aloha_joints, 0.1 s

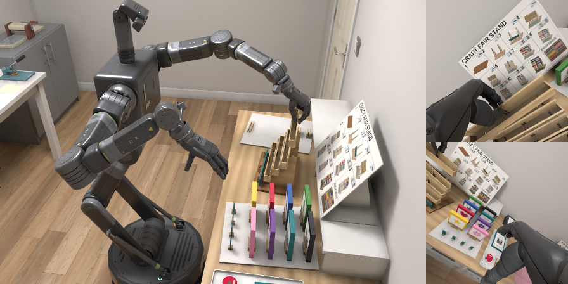R joints -19 86 46 118 83 -82 25, 376 -430 362, 0 0 -100, 100 1 0, 96, tips 15 -12 123, 21 106 124, 4 106 125, -13 107 122, -28 104 102. L joints 104 8 -108 55 83 -56 47, 670 25 294, 3 0 -100, -99 10 -3, 0, tips 15 -38 124, 24 -53 125, 6 -52 126, -10 -43 56, -22 -42 51. Torso joints 376. Base. Camera 563 -1367 1128, -14 81 -57, 99 16 -1
[1.808, 0.137, -1.890, 0.953, 1.448, -0.972, 0.829, 0.00, 0.015, -0.038, 0.124, 0.024, -0.053, 0.125, 0.006, -0.052, 0.126, -0.010, -0.043, 0.056, -0.022, -0.042, 0.051, -0.333, 1.498, 0.810, 2.055, 1.457, -1.435, 0.429, 1.00, 0.015, -0.012, 0.123, 0.021, 0.106, 0.124, 0.004, 0.106, 0.125, -0.013, 0.107, 0.122, -0.028, 0.104, 0.102, 0.376, 0.000, 0.000, 0.000]

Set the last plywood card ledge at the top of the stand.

[1.777, 0.134, -1.905, 0.963, 1.416, -0.940, 0.862, 0.00, 0.016, -0.051, 0.120, 0.022, -0.047, 0.123, 0.005, -0.045, 0.123, -0.010, -0.044, 0.056, -0.021, -0.042, 0.051, -0.334, 1.497, 0.810, 2.057, 1.456, -1.435, 0.431, 1.00, 0.015, -0.012, 0.123, 0.021, 0.106, 0.124, 0.004, 0.106, 0.125, -0.013, 0.107, 0.122, -0.028, 0.104, 0.102, 0.376, 0.000, 0.000, 0.000]
